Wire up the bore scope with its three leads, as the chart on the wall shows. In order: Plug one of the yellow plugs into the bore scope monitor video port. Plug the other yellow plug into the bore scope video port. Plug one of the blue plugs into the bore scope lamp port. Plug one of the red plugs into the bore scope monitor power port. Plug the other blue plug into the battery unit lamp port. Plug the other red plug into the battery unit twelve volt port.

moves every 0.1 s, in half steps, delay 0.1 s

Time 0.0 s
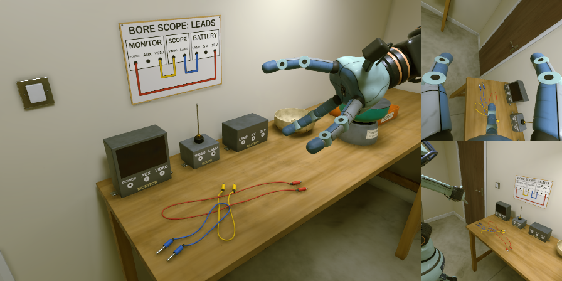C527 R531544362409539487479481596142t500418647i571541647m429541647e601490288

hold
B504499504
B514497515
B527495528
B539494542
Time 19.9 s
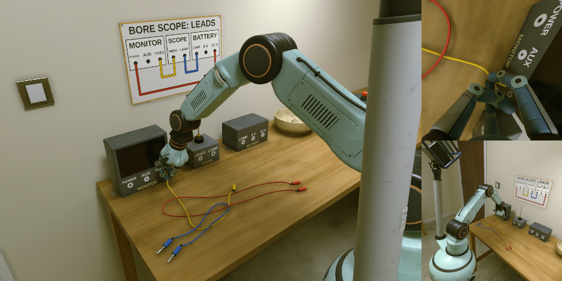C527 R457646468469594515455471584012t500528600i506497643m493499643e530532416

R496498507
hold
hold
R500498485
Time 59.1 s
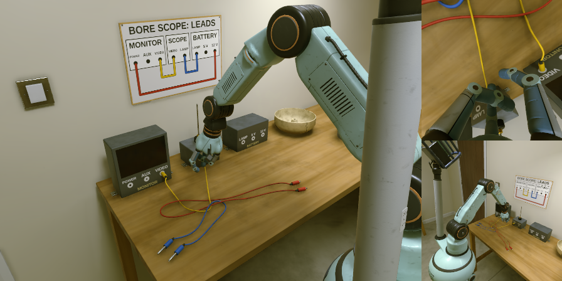C527 R489639470478597512414475544031t500528602i520511646m483509646e545518416

R483500445501464498500
R483500445499464498500
R482500443499462498500
R482498443499462498500
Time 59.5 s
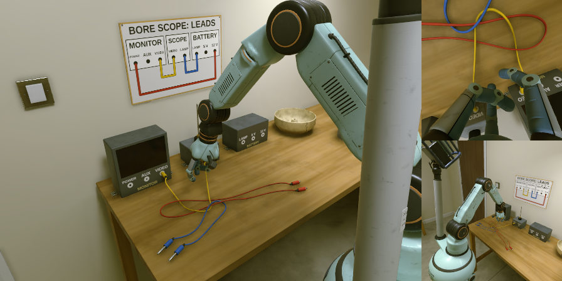C527 R485639458477597507404477518031t500528602i520511646m483509646e544516411

R484500444499464496500
R483500445499464496500
R483500445499464498500
R483500445501464498500
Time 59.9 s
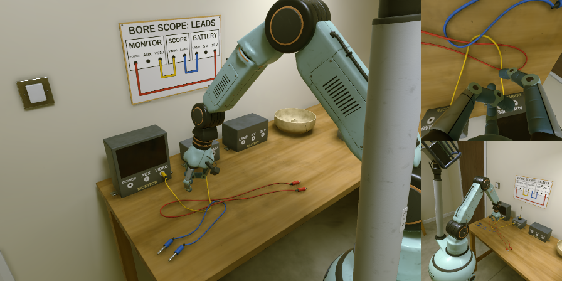C527 R481639445479598501403479491031t500528602i520511646m483509646e542514407

R482500443501464498500
R482500443499464498500
R482500443499464496500
R483498445499464496500
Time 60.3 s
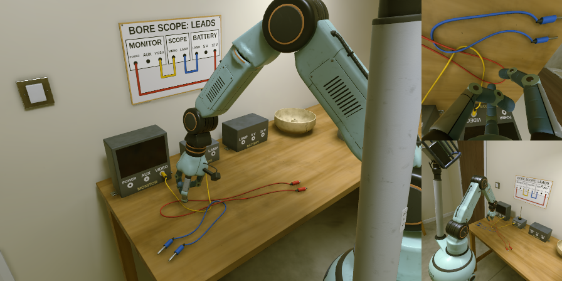C527 R478639432481598495409481464031t500528602i520511646m483509646e540513403

R482498443499462498500
R483500445499464498500
R484500444501464498500
R482500443501464498500
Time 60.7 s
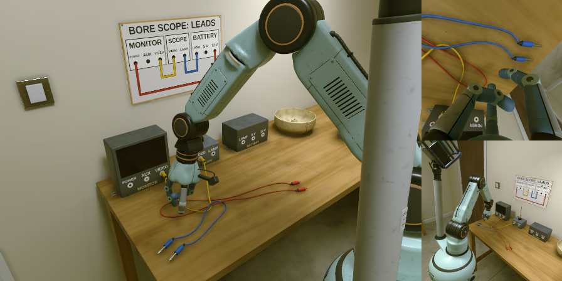C527 R474639420485598491422483440031t500528602i520511646m483509646e537513399

R482500443499464498500
R483500445499464498500
R485500454499470498500
R488500464499476498500
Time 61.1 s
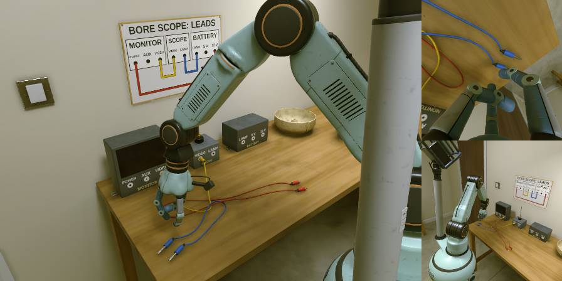C527 R470639406490599488443484420031t500528602i520511646m483509646e533514394

R494500479499486498500
hold
hold
hold
R500522506
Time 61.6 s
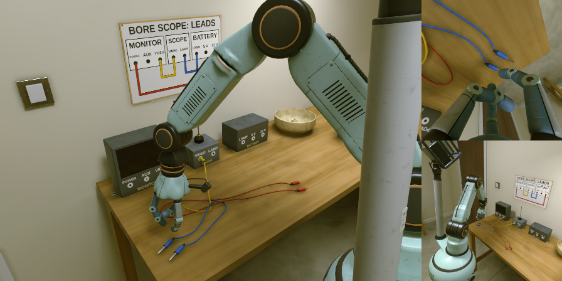C527 R469639404492599487448485416031t500528602i520511646m483509646e532514393

R501544510500498500500
R501554510
R500554508501498502500
R500544506
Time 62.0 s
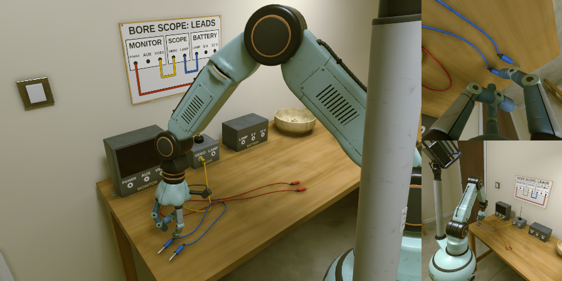C527 R469646405492599487449484416031t500528602i520511646m483509646e529518395

R501528502
R500520500500500500500
R500516500
hold
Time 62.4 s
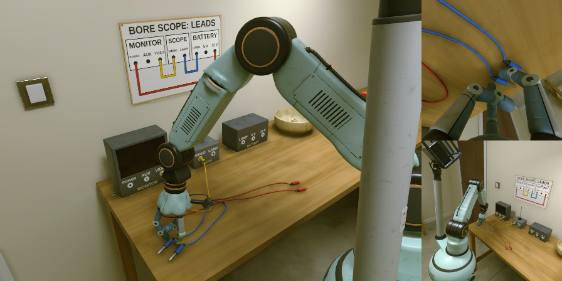C527 R470654406492599486449484415031t500528602i520511646m483509646e525523397

R500502500
Ri499500501m500500501
Ri498500501
Ri498500502
R500500500m501500501
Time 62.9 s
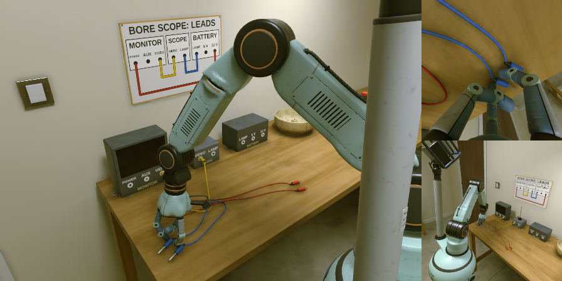C527 R470654406492599486449484415031t500528603i520511647m483509647e525523397

R500500500500498500500i498500501
R498500501
Ri499500499m500500499
Ri500500497
